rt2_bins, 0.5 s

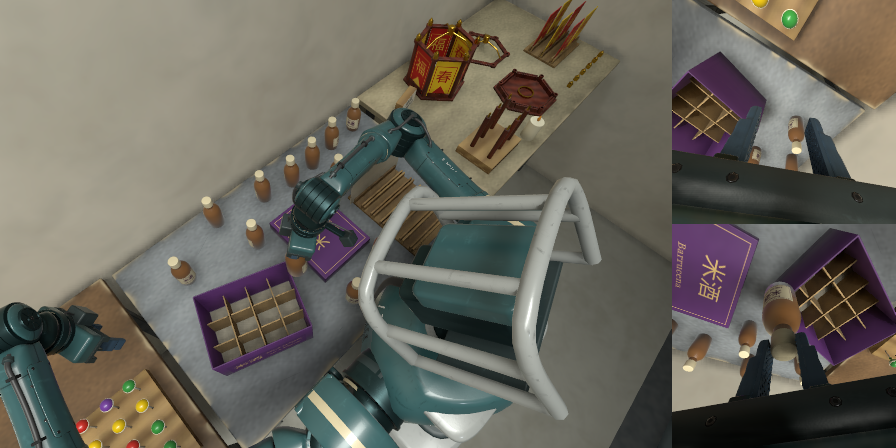R 359 40 292, 19 15 -97, -64 77 0, 26. L 474 421 280, 4 -17 -98, 95 31 -1, 48. Base. Camera 89 227 1008, 31 -36 -88, -71 -71 4

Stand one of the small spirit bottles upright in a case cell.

0 107 173 122 129 128 126 252 135 146 131 132 127 131 144 128 128 128
